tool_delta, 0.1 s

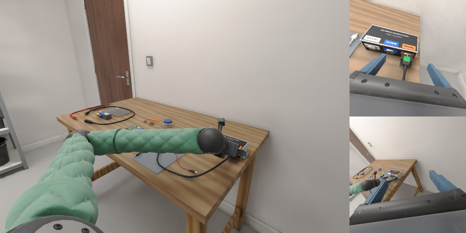R 484 140 258, 1 26 96, 99 14 -4, 110. L 232 387 624, 55 54 63, 76 -1 -65, 110. Camera 1278, 0 36 93, 100 0 0

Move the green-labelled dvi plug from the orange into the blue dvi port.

R500500500500500500500 L493501501500500500500
